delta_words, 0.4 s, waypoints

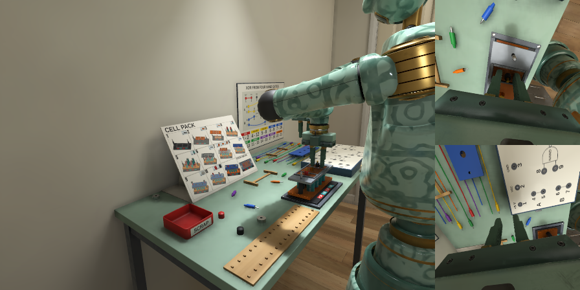R 408 232 1128, 0 100 1, 74 1 -67, 24. L 372 294 881, 0 100 -1, 75 -1 -66, 24. Base. Camera 388, -1 22 97, 100 5 0

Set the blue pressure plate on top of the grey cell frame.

R right 8 down 7 away 19 open 18 L left 2 up 19 near 3 tipaway 0 B500500500
